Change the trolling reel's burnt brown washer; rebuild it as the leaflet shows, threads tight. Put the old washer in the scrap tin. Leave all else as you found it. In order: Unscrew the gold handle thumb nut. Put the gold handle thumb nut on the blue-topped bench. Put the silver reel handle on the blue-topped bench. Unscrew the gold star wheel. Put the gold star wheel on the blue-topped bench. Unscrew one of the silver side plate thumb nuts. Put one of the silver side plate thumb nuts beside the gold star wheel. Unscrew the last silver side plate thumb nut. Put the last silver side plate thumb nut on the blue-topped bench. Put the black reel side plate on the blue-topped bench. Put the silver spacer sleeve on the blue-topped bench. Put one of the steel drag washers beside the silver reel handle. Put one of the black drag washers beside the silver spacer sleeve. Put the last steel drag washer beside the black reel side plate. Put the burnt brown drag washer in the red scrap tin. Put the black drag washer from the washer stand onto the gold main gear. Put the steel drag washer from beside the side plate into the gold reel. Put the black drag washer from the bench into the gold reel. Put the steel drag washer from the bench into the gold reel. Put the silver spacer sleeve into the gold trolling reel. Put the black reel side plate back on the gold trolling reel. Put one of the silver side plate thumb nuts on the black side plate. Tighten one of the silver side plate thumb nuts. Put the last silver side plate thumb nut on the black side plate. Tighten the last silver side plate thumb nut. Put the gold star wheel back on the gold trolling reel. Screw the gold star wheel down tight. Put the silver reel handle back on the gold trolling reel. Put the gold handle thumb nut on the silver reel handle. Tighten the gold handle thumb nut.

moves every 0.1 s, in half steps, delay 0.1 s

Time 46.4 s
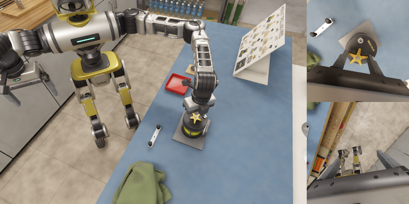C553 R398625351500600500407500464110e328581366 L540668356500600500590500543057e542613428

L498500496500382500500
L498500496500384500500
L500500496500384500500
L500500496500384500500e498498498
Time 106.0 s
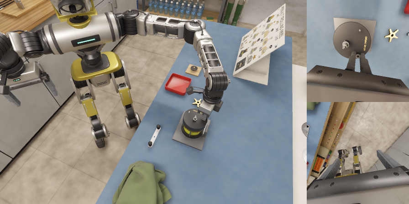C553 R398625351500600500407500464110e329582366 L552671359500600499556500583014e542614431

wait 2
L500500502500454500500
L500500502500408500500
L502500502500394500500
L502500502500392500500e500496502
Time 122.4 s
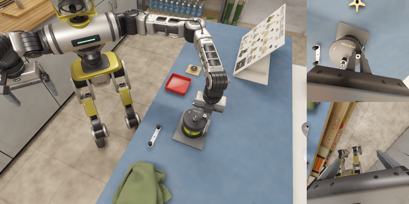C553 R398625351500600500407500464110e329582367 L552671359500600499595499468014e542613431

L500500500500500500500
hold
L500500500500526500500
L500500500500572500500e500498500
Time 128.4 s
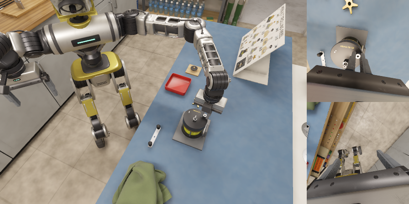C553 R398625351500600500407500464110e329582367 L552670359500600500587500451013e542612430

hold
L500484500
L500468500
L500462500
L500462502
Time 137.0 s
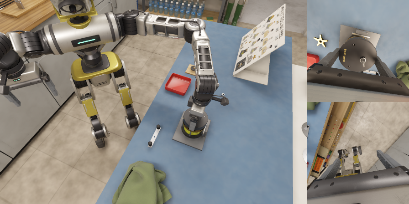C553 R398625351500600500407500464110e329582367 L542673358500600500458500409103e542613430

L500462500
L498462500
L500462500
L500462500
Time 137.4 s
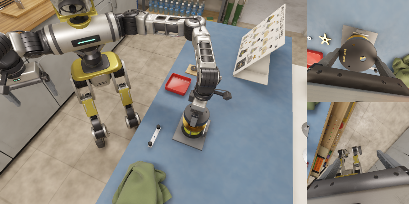C553 R398625351500600500407500464110e329582367 L542664358500600500458500409103e542610430

L500460500
L506460505
L532470521
L559478537e511492535
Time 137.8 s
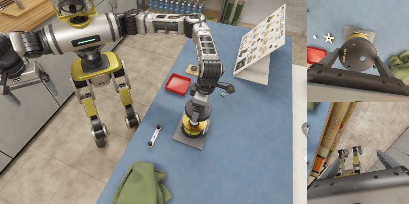C553 R398625351500600500407500464110e329582367 L543656359500600500458500409103e542607431

L576490549e512492541
L584496554
L585500554
L585504554
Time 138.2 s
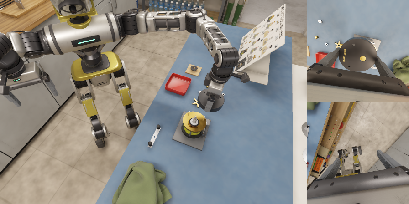C553 R398625351500600500407500464110e329582367 L558653369500600500458500409103e544606439

L582518554
L576534549
L563558540
L547578530500498498500
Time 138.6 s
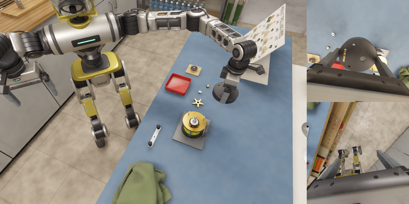C553 R398625351500600500407500464110e329582367 L576657380499600500458500409103e546609445

L527592516e503526506
L511598507e502524498
L504600502
L500596500
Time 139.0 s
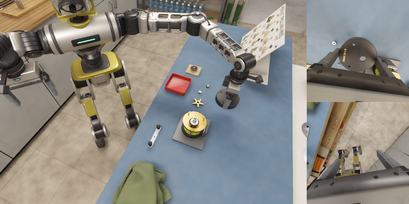C553 R398625351500600500407500464110e329582367 L583676385500600500459500409103e547615446

L498576500
L500554500
L500534500
L500520500
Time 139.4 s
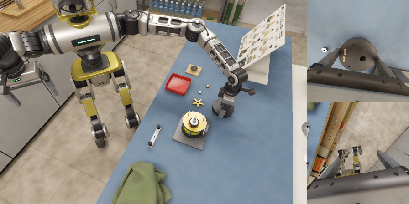C553 R398625351500600500407500464110e329582367 L583694385500600500459500409103e546622444

hold
hold
hold
L500500500500500500510
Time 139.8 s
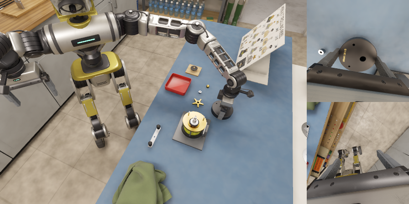C553 R398625351500600500407500464110e329582367 L583697385500600500459500409103e546623444

hold
hold
hold
L500490500
L500470500
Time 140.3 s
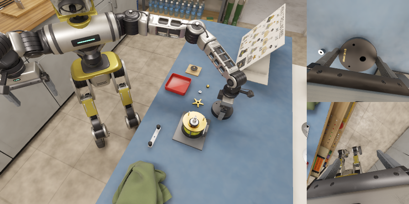C553 R398625351500600500407500464110e329582367 L583696385500600500459500409110e546623444

L500446500
L500430500
Re502500500 L498418498e503468510
L496410498500498500500e501464506
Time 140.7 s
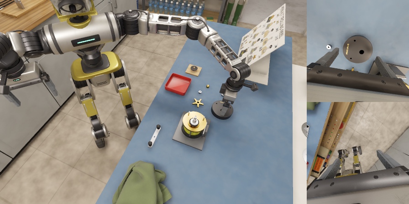C553 R398625351500600500407500464110e329582367 L583681385500600500459500409110e547617447

L489406493
L475408484
L458422472500498500460
L441442459500498500460
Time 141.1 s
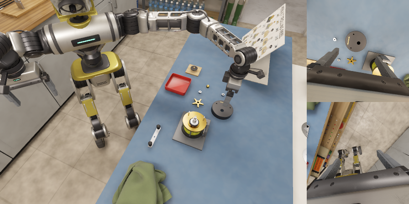C553 R398625351500600500407500464110e329582367 L579663382500600499460500408110e547612447

L430464450502498500460
L423482445502498502460e491486463
L419494442500498502460e489484465
L419500442500498500489e487492461
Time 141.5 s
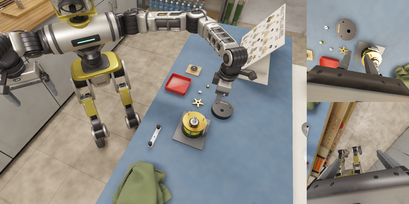C553 R398625351500600500407500464110e329582367 L563656371500600500462500408029e545608441

L419500444500498500500e486494455
L422500447
L434500454
L451502465
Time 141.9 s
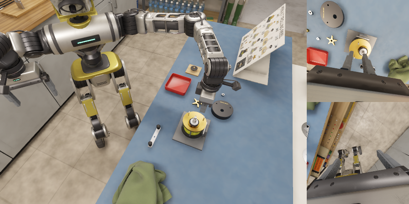C553 R398625351500600500407500464110e329582367 L546656359500600500463500407028e542607432

L472502481500498500500
L491500493
hold
hold
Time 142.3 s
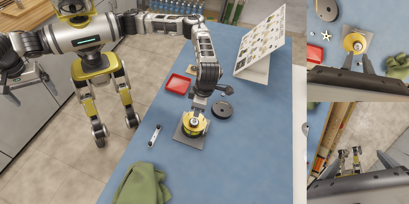C553 R398625351500600500407500464110e329582367 L541656355501600500463500407028e540606427

L500500500
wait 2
L500518500
L500536500
L502546500
L502548500
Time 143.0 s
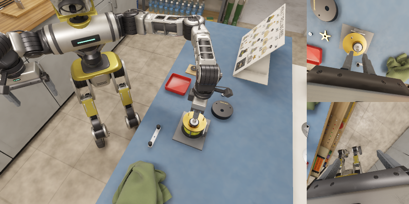C553 R398625351500600500407500464110e329582367 L541660355500600500463500407028e540608427

L500546500
L500540500
L500528500
L500516500
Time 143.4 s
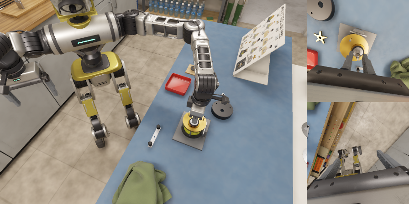C553 R398625351500600500407500464110e329582367 L541670355500600500463500407028e541612427

hold
L500502500
L500500500500500500483
hold
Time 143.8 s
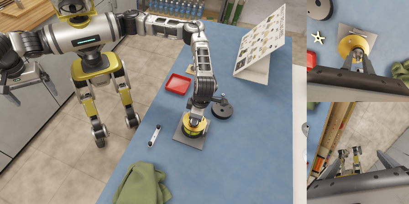C553 R398625351500600500407500464110e329582367 L541672355500600500463500407028e541613427

hold
hold
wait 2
L500484500
L500466500e500482504
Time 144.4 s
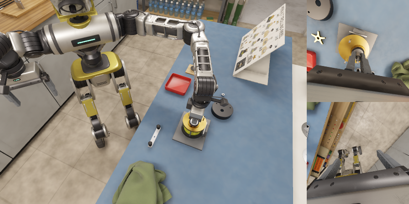C553 R398625351500600500407500464110e329582367 L541672355500600500463501407015e541613427

L500460500e498478500
L500460500e498482502
L500460500e498484502
L500458500
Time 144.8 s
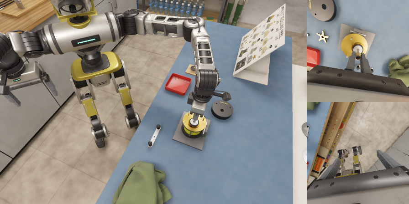C553 R398625351500600500407500464110e329582367 L541663355500600500463500407015e541609427

L498460500
L495460506
L477466530
L455476556
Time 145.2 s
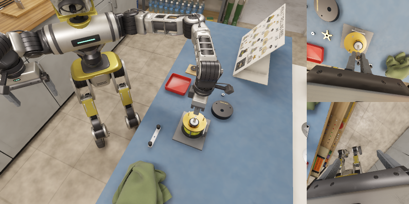C553 R398625350500600500407500464110e329582367 L540654356501600500463500407015e540606427

L439488575500502502500
L434498582500502502500e520500568
L432512584
L434526580
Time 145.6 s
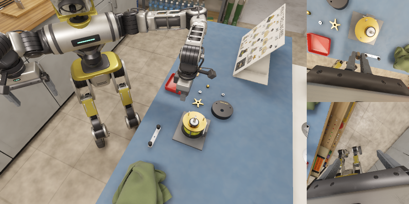C553 R398625351500600500407500464110e329581367 L525653375501600499462499407015e546606444

L444554567502502502500
L457578552
L473596534
L487604515
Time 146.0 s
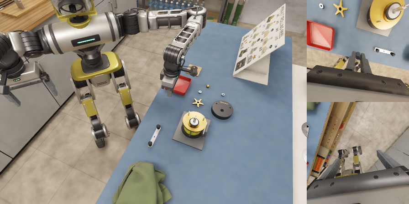C553 R398625351500600500407500464110e329582367 L515666386500600500462500408015e547610451

L495606506e499524492
L500604502500502500500
L500586500
L500566500
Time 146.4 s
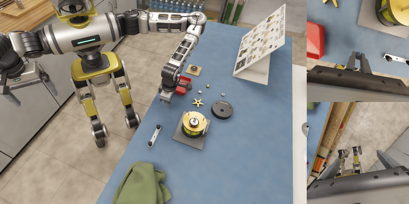C553 R398625351500600500407500464110e329582367 L514689388500600501461501408015e547616450

L500542500
L500522500
L500508500
hold
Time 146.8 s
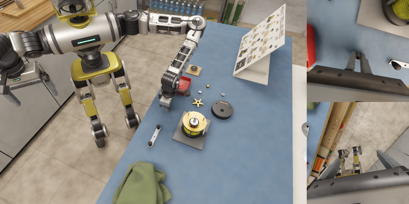C553 R398625351500600500407500464110e329582367 L514697387500600500461500408015e547620448

L500502500
hold
L500502500500500500513
hold
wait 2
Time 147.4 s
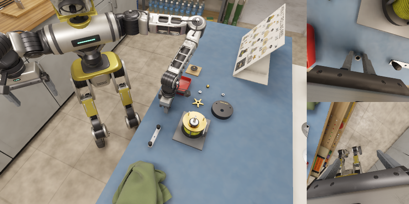C553 R398625351500600500407500464110e329582367 L514697387500600500461500408028e547620448

L500496500
L500478500
L500458500
L500438500
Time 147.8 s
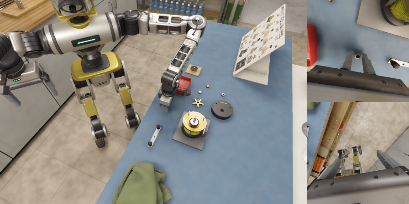C553 R398625351500600500407500464110e329582367 L514694387500600500461500408028e547620448

L500424500
L502414498e501470512
L505408492500502500509e500468504
L516410479e497470492
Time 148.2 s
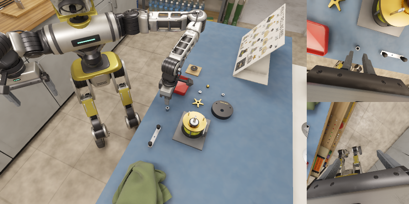C553 R398625351500600500407500464110e329581367 L515674387500600499460500408036e547613451

L527420466
L541438449
L552458436500502500500
L559478427
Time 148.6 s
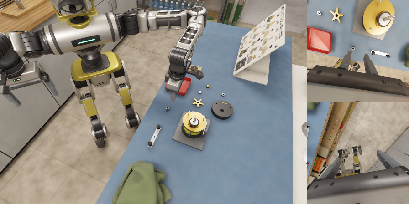C553 R398625351500600500407500464110e329582367 L522660378500600500460500408037e546609447

L561492425
L561500425
L557502429500502498500e479492440
L543502446
